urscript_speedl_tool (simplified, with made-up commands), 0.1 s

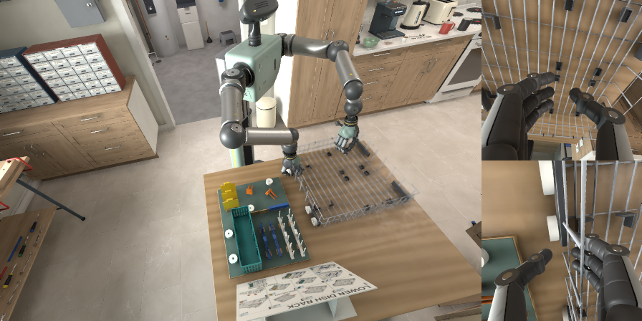R 196 964 736, 15 99 3, 96 -16 23, 27, tips 0 -23 144, 23 21 146, 0 21 146, -23 22 146. L 472 849 784, 7 98 -20, 95 0 32, 21, tips 0 20 145, 23 -19 146, 0 -18 146, -23 -18 147. Base. Camera 1014, -7 75 66, 100 10 0

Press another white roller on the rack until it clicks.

right: speedl(in_tool([0.088, 0.001, -0.002, 0.00, 0.00, 0.00]), a=5)
right: rq_move(201)
right: set_thumb([0.000, 0.000, 0.000])
right: set_index([0.000, 0.000, 0.000])
right: set_middle([0.000, 0.000, 0.000])
right: set_ring([0.000, 0.000, 0.000])
left: speedl(in_tool([0.000, 0.000, 0.000, 0.00, 0.00, 0.00]), a=5)
left: rq_move(212)
left: set_thumb([0.000, 0.000, 0.000])
left: set_index([0.000, 0.000, 0.000])
left: set_middle([0.000, 0.000, 0.000])
left: set_ring([0.000, 0.000, 0.000])
set_base([0.000, 0.000, 0.00])
